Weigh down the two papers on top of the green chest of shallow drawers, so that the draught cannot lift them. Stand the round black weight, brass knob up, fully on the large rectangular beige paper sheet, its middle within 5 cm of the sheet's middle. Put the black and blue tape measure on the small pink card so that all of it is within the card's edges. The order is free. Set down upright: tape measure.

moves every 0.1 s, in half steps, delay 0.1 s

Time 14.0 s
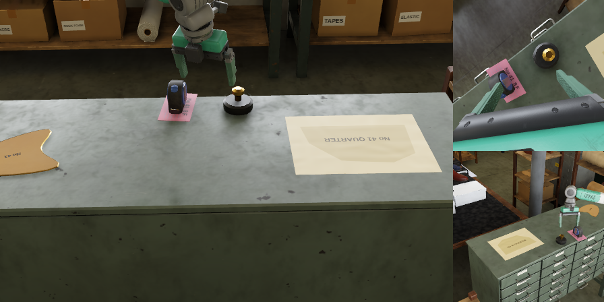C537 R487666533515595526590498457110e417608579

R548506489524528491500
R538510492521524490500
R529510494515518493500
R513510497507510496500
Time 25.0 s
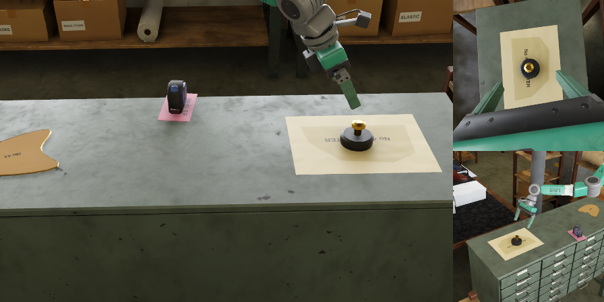C537 R555655499545589507516500401108e461592548

hold
hold
hold
hold
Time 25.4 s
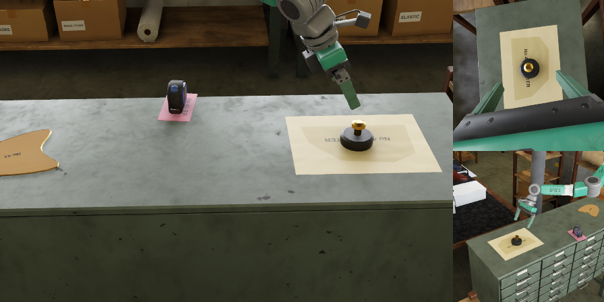C537 R555655499545589507516500401108e461592548

hold
hold
hold
hold
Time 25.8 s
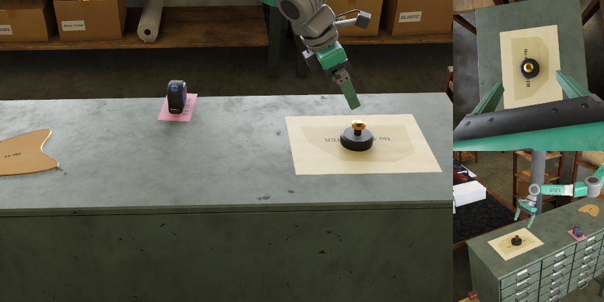C537 R555655499545589507516500401108e461592548

done
